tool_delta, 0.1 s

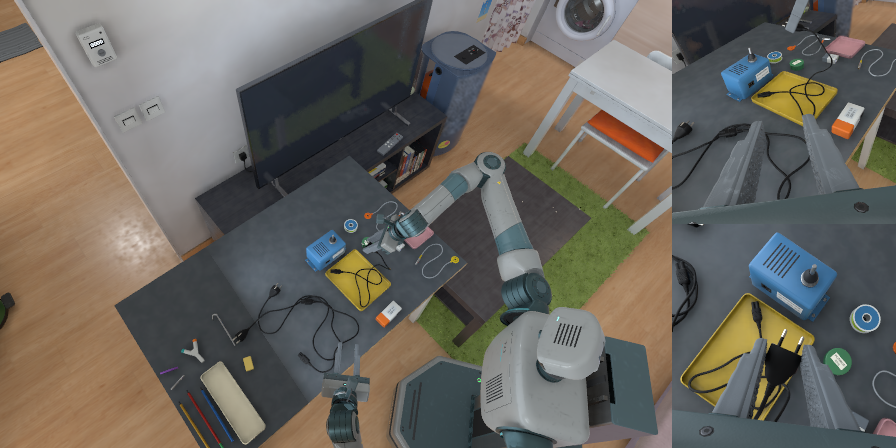R 171 1338 731, -44 88 17, 37 0 93, 36. L 84 1286 340, 10 47 88, 99 -1 -11, 40. Camera 2287, 3 85 52, 100 -4 0

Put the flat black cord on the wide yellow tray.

R503491505500500500490 L500500500
